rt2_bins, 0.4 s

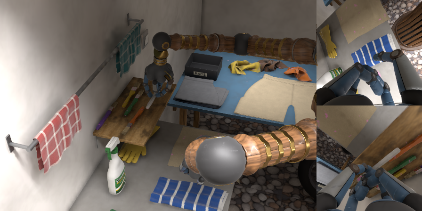R 779 -225 1160, 8 0 -100, 100 0 8, 13, tips 0 -1 172, -27 0 110, 0 32 184, 15 0 140. L 487 141 1099, 14 -45 -88, -95 -30 0, 38, tips 0 30 175, -27 0 110, 0 -27 179, 12 0 140. Base. Camera 279 1205 2206, 27 -76 -59, -95 -32 -1

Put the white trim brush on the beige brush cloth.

0 124 129 129 128 128 128 255 128 128 128 128 128 128 128 128 128 128 128 128 128 128 128 128 128 128 206 128 128 128 128 128 128 128 128 128 128 128 128 128 128 128
